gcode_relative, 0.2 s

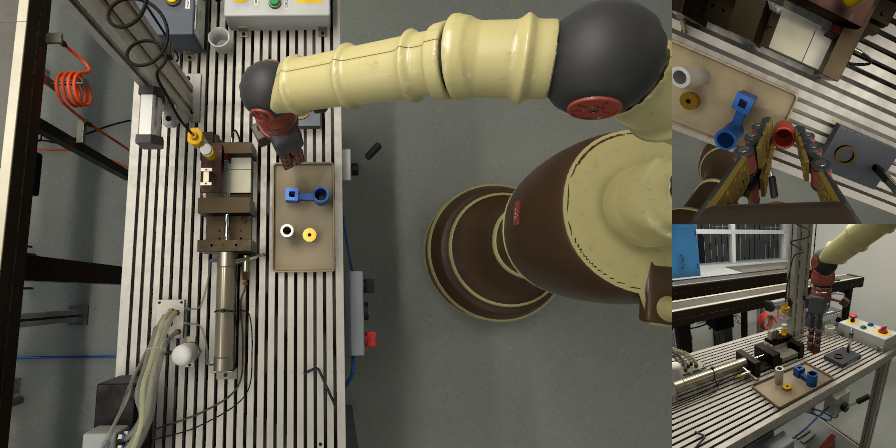R 747 -20 105, -1 2 -100, 56 -83 -2, 26. Camera 610 251 985, 2 -15 -99, -99 -14 0

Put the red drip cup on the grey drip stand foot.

G91 G1 X1.6 Y-48.0 Z-3.3 A-0.3 B0.1 C-1.0 S0.0
